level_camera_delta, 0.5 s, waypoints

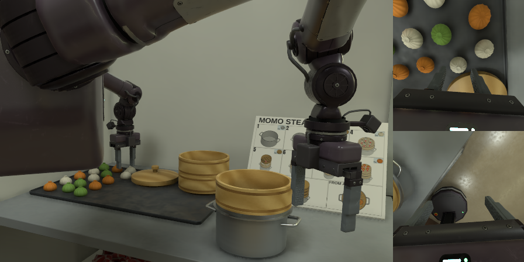R 211 217 574, 0 100 0, 38 0 -93, 110. L -270 337 1352, 0 100 0, 69 0 72, 51. Base. Camera 400, 0 15 99, 100 -1 0

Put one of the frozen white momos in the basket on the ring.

R500500500500500500500 L500543499
